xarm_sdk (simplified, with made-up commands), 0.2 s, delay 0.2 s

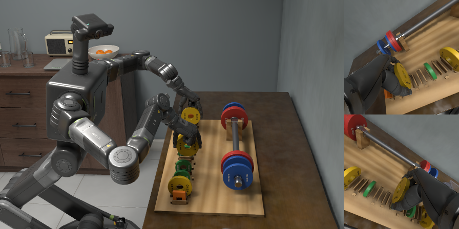R 478 -95 130, 0 14 -99, 100 2 0, 56, tips 15 -1 124, 16 95 126, 6 45 63, -10 42 56, -22 42 51. L 465 232 106, -1 -14 -99, -100 -1 1, 56, tips 15 1 125, 15 -96 126, 6 -45 62, -10 -42 56, -22 -41 51. Base. Camera 615 -1563 951, -12 90 -42, 99 11 -3
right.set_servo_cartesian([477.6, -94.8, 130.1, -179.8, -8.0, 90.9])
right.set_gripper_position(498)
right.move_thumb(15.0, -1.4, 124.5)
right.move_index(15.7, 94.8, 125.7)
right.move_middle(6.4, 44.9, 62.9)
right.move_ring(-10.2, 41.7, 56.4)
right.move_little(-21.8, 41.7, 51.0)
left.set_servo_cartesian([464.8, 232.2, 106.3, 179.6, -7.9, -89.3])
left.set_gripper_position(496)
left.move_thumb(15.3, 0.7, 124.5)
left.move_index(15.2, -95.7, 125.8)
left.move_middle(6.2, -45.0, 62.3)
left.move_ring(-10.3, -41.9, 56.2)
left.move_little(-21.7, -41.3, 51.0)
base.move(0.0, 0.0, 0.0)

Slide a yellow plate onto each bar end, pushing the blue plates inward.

right.set_servo_cartesian([513.5, -172.4, 148.9, -179.9, -8.0, 90.8])
right.set_gripper_position(364)
right.move_thumb(16.3, 33.2, 122.6)
right.move_index(17.3, 60.6, 124.6)
right.move_middle(6.4, 45.0, 62.8)
right.move_ring(-10.2, 43.7, 55.5)
right.move_little(-21.3, 41.4, 51.1)
left.set_servo_cartesian([506.9, 284.1, 117.0, 179.7, -7.9, -89.3])
left.set_gripper_position(360)
left.move_thumb(17.1, -34.5, 122.3)
left.move_index(16.8, -62.9, 125.6)
left.move_middle(6.2, -44.5, 62.5)
left.move_ring(-10.2, -41.8, 56.3)
left.move_little(-21.1, -40.6, 51.1)
